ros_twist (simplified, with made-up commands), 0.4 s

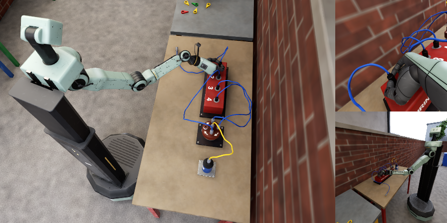R 708 -579 986, 71 -50 -49, -58 -82 0, 5, tips 23 38 128, 24 71 131, 8 54 75, -13 52 67. Base. Camera -394 -768 2345, 42 24 -88, 41 -91 -6

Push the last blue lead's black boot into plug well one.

twist: {linear: {x: -0.005, y: 0.003, z: -0.030}, angular: {x: 0.31, y: 0.42, z: 0.00}}
gripper: {position: 0.000}
thumb: {thumb_x: 0.000, thumb_y: 0.010, thumb_z: -0.004}
index: {index_x: 0.002, index_y: -0.008, index_z: -0.005}
middle: {middle_x: 0.000, middle_y: 0.000, middle_z: 0.002}
ring: {ring_x: 0.000, ring_y: 0.000, ring_z: 0.000}
cmd_vel: {linear: {x: 0.000, y: 0.000}, angular: {z: 0.000}}
